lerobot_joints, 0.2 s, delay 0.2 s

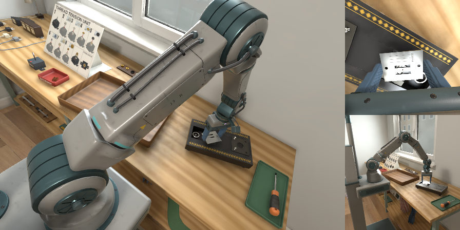R joints 23 47 9 97 -11 37 -63, 575 -157 86, -1 0 -100, -82 58 0, 74. Torso joints 533. Base. Camera 3 -196 662, 66 29 -69, 55 -81 18
{"j1.pos": 23.3, "j2.pos": 46.7, "j3.pos": 8.9, "j4.pos": 97.1, "j5.pos": -10.9, "j6.pos": 37.4, "j7.pos": -63.0, "grip.pos": 67, "t1.pos": 532.5, "forward.pos": 0.0, "left.pos": 0.0, "turn_left.pos": 0.0}

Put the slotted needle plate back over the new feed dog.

{"j1.pos": 24.3, "j2.pos": 50.4, "j3.pos": 12.7, "j4.pos": 92.8, "j5.pos": -15.6, "j6.pos": 38.7, "j7.pos": -76.3, "grip.pos": 58, "t1.pos": 532.3, "forward.pos": 0.0, "left.pos": 0.0, "turn_left.pos": 0.0}
